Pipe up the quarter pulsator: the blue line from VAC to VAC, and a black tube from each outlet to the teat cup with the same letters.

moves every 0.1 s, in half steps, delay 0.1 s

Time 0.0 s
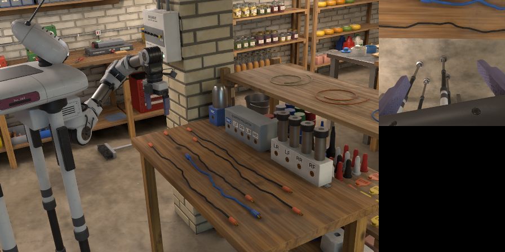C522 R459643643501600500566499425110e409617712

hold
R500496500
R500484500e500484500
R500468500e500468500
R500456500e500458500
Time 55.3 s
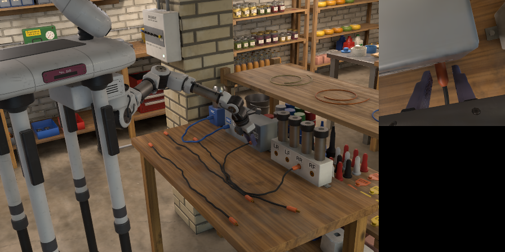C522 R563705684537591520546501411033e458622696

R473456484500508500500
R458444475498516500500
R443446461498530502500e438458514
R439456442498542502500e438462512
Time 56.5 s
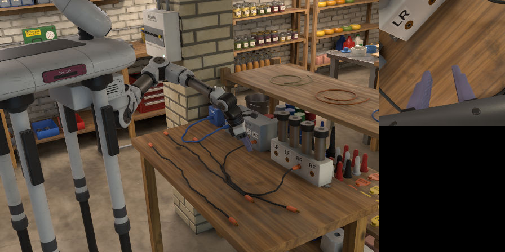C522 R556691637541591495488500401033e462612693

R534510376500528500500e580520449
R534510376500528500500e577516443
R534508376498528500500e574520438
R535508374498528500500e571522433
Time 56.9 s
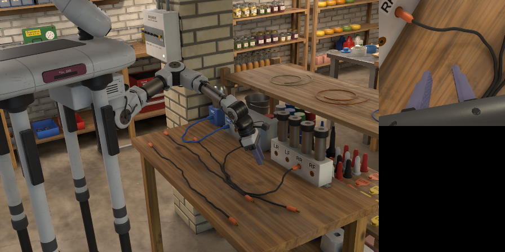C522 R563693610539591487468501405033e479616681

R535508374500526500500e569522427
R534508376500526498500e566524418
R531508380500526498500e558526418
R529506390498526500500e549524420
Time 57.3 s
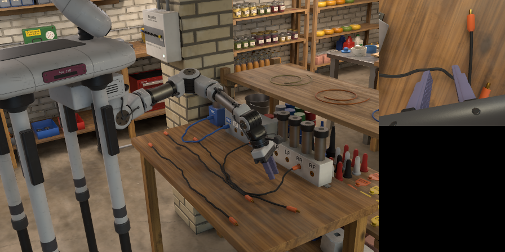C522 R570695582536591479449500414033e495621665

R522504417498520500500
R515502446500512500500
R507500475
R502500492
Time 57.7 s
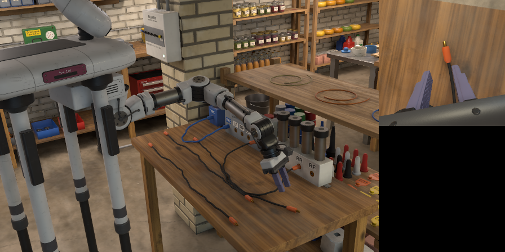C522 R575696563532591474437500422033e503625651

R500500500498500498500
hold
R500500502500500500500
hold
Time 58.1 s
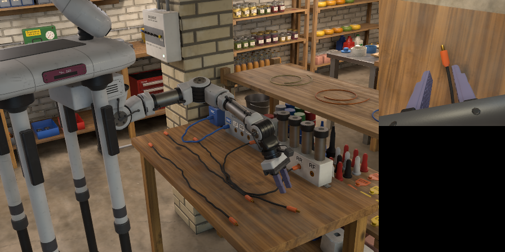C522 R575696562533591474437500423033e503626650

R502502500
R503510496
R504522493
R509538488
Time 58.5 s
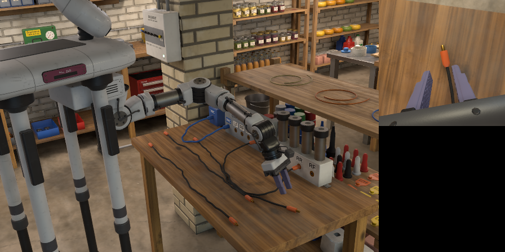C522 R575698562532591474437500423033e503626650

R512552482e511530476
R510556482e512526472
R512550484
R511538488
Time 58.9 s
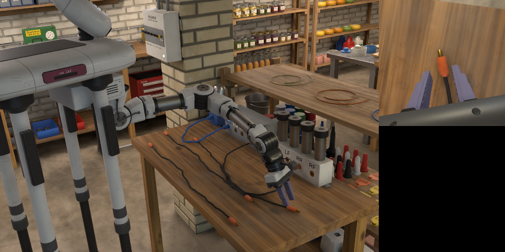C522 R577708558532591474437500423033e505632645

R510528492
R506518493
R503510496
R502506498
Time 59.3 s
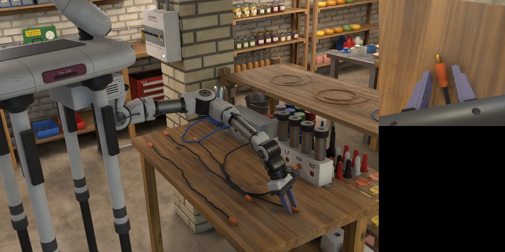C522 R579714557532591474437500423033e507637642

R502506500500500500467
hold
hold
hold
hold
